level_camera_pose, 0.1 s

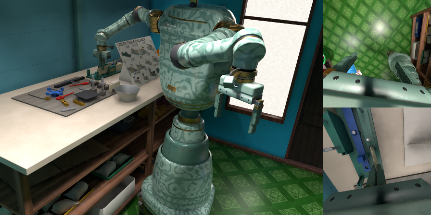R -361 534 1858, 0 100 0, 89 0 -47, 3. L 229 334 724, 0 100 0, -63 0 78, 110. Base. Camera 603, 3 39 92, 100 -7 0
R410633715500600500589500453003 L557583431500600500437500578110 B500500500

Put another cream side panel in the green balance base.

R410635715500600500589500453000
